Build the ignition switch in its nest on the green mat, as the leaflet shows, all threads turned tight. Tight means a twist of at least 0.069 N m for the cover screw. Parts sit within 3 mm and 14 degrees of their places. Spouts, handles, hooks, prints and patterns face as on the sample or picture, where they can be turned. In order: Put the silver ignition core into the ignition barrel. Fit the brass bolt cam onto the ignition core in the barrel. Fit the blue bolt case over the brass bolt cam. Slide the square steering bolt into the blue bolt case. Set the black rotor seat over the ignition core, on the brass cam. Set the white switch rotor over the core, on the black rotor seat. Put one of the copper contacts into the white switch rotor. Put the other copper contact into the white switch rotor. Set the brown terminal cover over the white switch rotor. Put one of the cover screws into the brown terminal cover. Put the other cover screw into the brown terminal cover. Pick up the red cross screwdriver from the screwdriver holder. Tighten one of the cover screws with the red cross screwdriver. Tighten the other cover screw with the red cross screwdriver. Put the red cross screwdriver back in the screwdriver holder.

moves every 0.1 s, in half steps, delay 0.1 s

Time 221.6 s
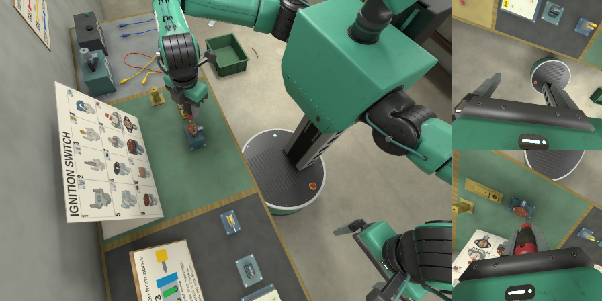C564 R475641353500600500580500440032e457606441 L572630250499600501451499587110e663591241

R501502504500620500500
R502502502500624500500
R502502502500624500500e502486502
R499502504500624500500
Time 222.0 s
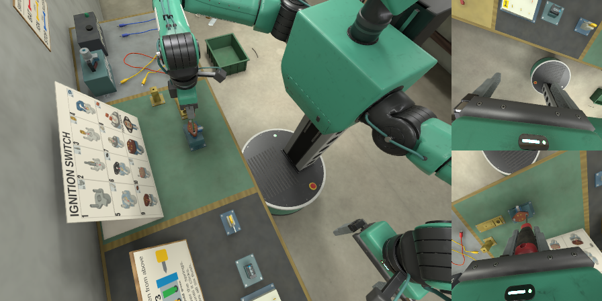C564 R475641353500600500496500400032e457602442 L572630250499600501451499587110e663591241

R499502504498624500500e504482503
R502502502498622500500
R502502502500622500500e504482503
R500502502500622498500
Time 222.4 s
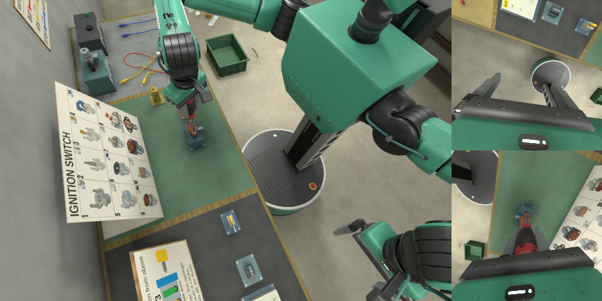C564 R475641353499600500426500432032e458599443 L572630250499600501451499587110e663590241

R499502504498622498500e505480503
R501502504498622500500
R501502504498622500500
R500502502500622500500e504482501
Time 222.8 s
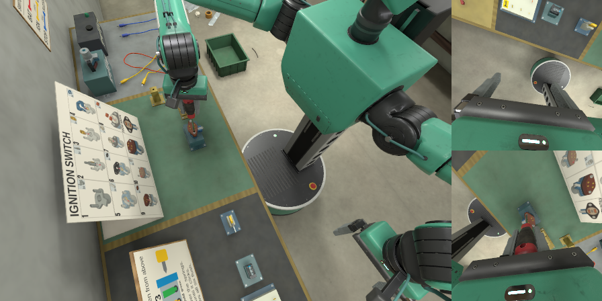C564 R475641353500600500401500514032e459595444 L572630250499600501451499587110e663590241

R500502502500624500500
R502502502498624500500e508474502
R502502502498622500500
R499502504498620500500
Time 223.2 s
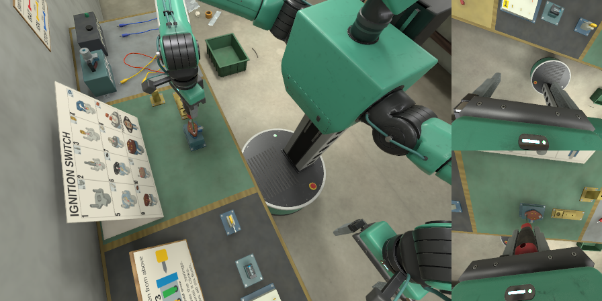C564 R475641353500600500450500586032e460590444 L572630250499600501451499587110e663590241

R499500504498620500500e507478504
R500502502500624500500
R500502502500622500500
R500500502500612502500e508476500
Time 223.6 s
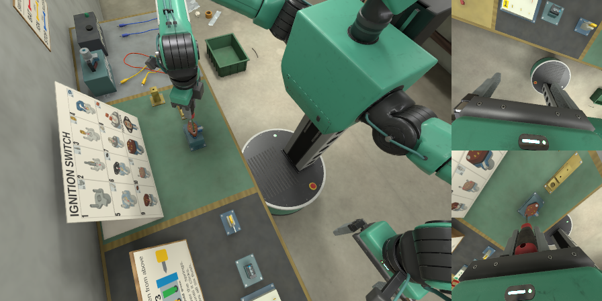C564 R475641353500600501536499593032e462586444 L572630250499600501451499587110e663590241

R501492504498570502500
R501486504500520502500
R500486502500456500500
R500492502500406500500e493518496
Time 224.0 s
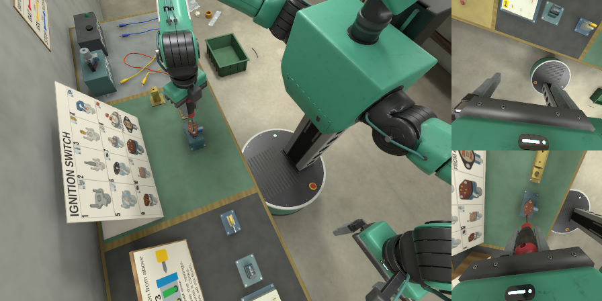C564 R475639353500600500567500575032e463582445 L572630250499600501451499587110e663590241

R502496502500382500500e490524498
R502498502500378500500
R502498502500378500500e491526496
R502498502500378500500
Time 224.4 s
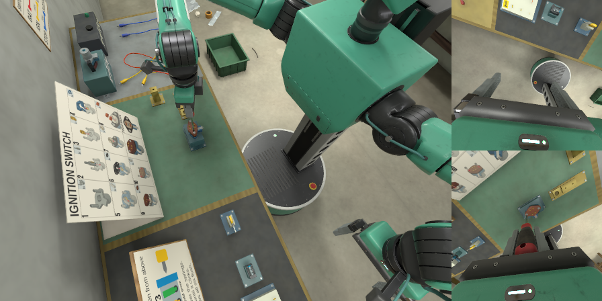C564 R475639353500600500489500599032e461587444 L572630250499600501451499587110e663590241

R501496504500378500500
R501498504500380500500e495522497
R500498502500378502500
R502498502500378502500
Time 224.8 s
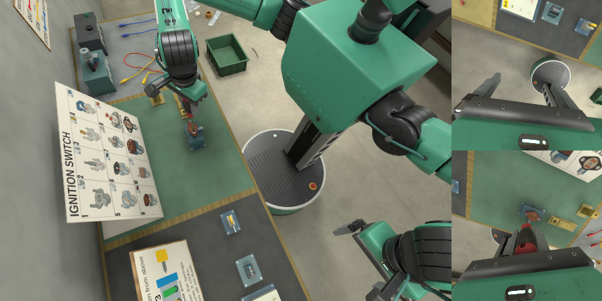C564 R475639353500600500415500553032e460592444 L572630250499600501451499587110e663591241

R502498502502378500500e493520493
R502498502502378500500
R502496502500378502500
R502498502500376502500e496518499
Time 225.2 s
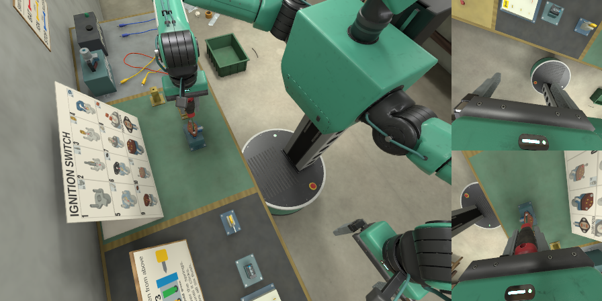C564 R475639353500600501406500467032e459596443 L572630250499600501451499587110e663590241

R501498504500376500500
R501498504500378500500
R502498502500378500500e495520493
R500498502500378502500
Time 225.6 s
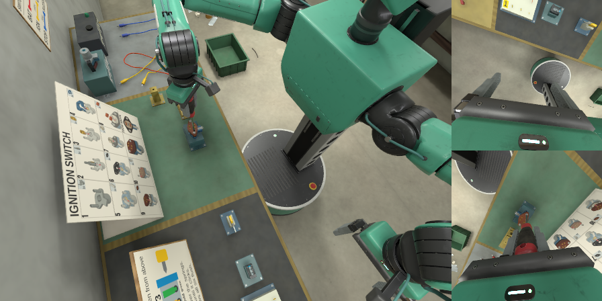C564 R475639353500600500478500402032e457602442 L572630250499600501451499587110e663591241

R502496502500378502500
R502498502500378500500e498518491
R502506502500376500500
R502514502500394500500e498516500
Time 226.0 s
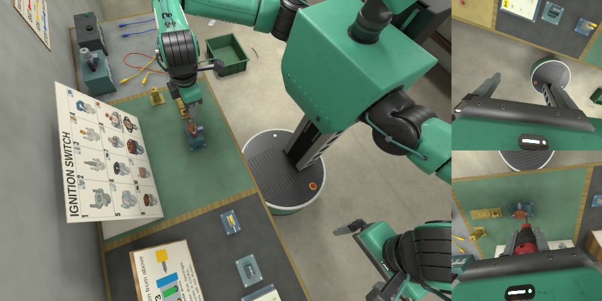C564 R475639353500600500554500416032e457605441 L572630250499600501451499587110e663591241

R501510504500478500500e500504502
R501502504500566500500e502492502
R502502502500612500500
R502502502500622500500
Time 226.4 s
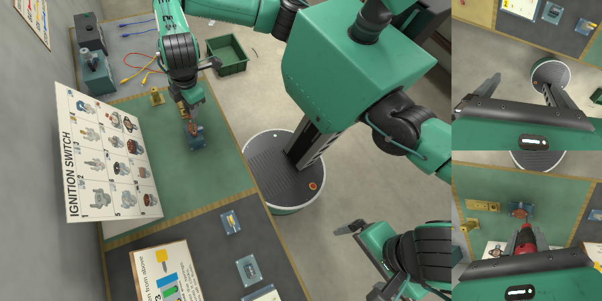C564 R475641353500600500552500414032e457606442 L572630250499600501451499587110e663591241

R500502502500622500500e502484502
R499502504500624498500
R499502504498624500500
R502502502498622500500e504484503
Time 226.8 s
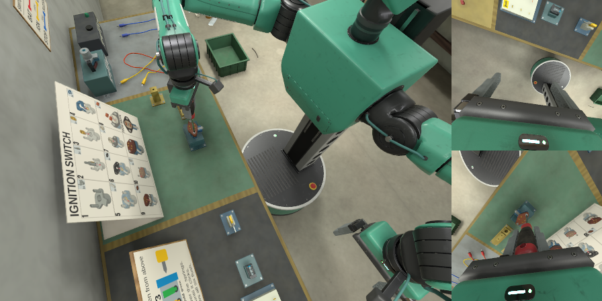C564 R475641353500600500465500406032e457603442 L572630250499600501451499587110e663590241

R502502502500622500500
R502502502500624500500e504480501
R500502502498622500500
R500502502498622500500e504482503
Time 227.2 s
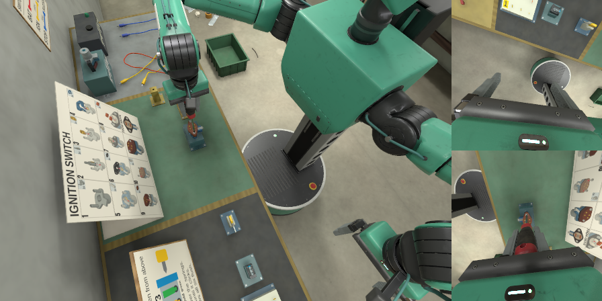C564 R475641353500600500405500469032e458599443 L572630250499600501451499587110e663591241

R500500502498624500500
R500502502498624500500e505480503
R500502502498624500500
R500500502498624500500
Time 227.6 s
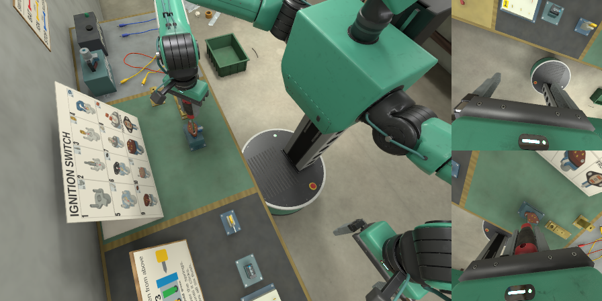C564 R475641353500600500417500555032e459595443 L572630250499600501451499587110e663590241

R500500502498622500500e506478501
R500502502500622502500
R502502502500620502500
R499502504498620502500e508478502
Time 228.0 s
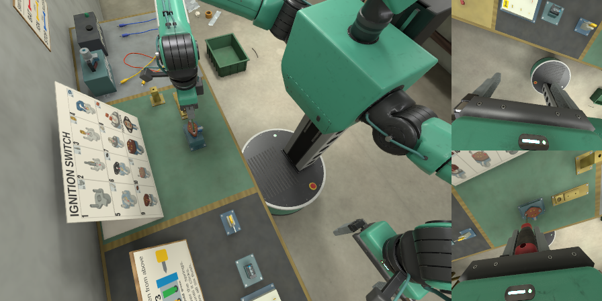C564 R475641353500600501491499600032e460590444 L572630250499600501451499587110e663590241

R499502504498622500500
R499502504498614500500e508478500
R500500502500572502500
R502500502500528502500
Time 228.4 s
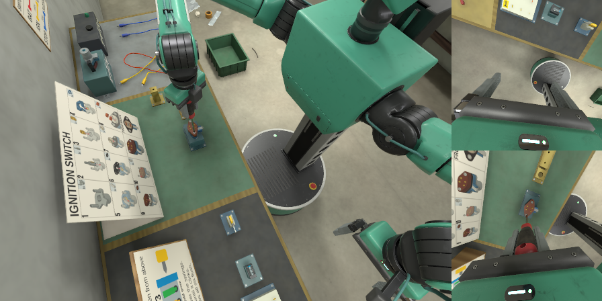C564 R475641353501600500567500574032e462585445 L572630250499600501451499587110e663590241

hold
hold
R499492504
R499486504500492500500
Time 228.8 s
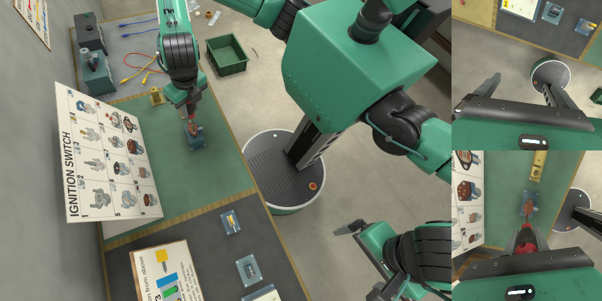C564 R475641353500600500571500570032e462584445 L572630250499600501451499587110e663590241

R500484502500450502500
R502492502500404502500e495516495
R502498502502380500500e491524494
R502498502502380500500
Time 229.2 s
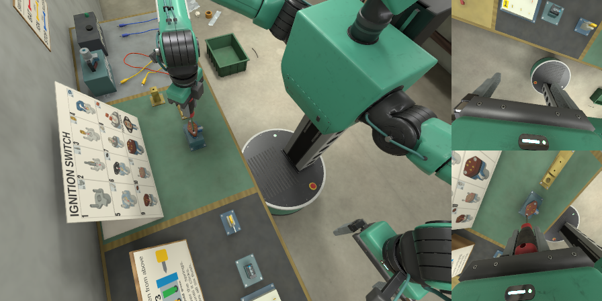C564 R475639353500600500532500595032e462586445 L572630250499600501451499587110e663591241

R502496502500378500500e492522498
R501500504500378500500
R502506502500378500500
R502514502500386500500e493526494
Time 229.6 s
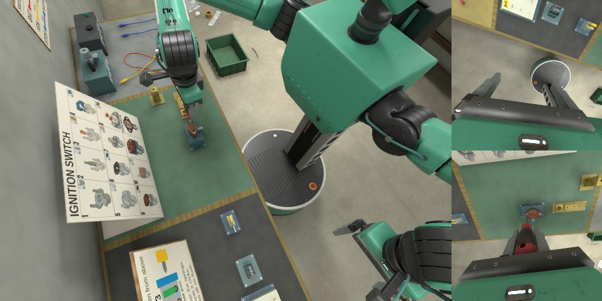C564 R475639353500600500446500584032e460591444 L572630250499600501451499587110e663591241

R502510502500428500500e496514499
R502502502500474502500e498506500
hold
R500502502500500500500
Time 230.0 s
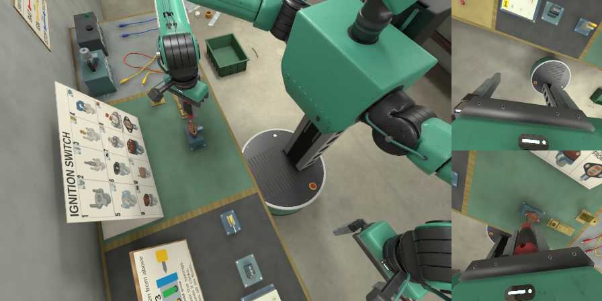C564 R475641353500600500416500554032e459594444 L572630250499600501451499587110e663591241

hold
R500502502500506500500
R500502502500540500500
R499502504500578500500
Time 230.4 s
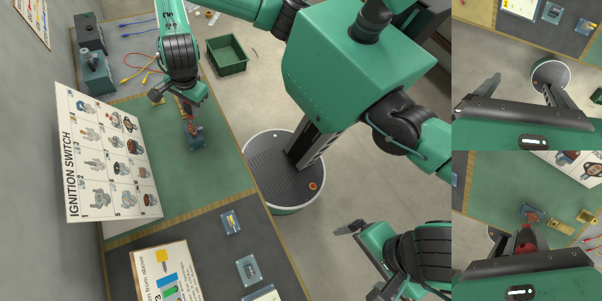C564 R475641353500600501422500563032e459594443 L572630250499600501451499587110e663591241

R501502504500598502500e504486503
R501502504498602502500
R500502502500600500500e506478501
R500502502500596500500
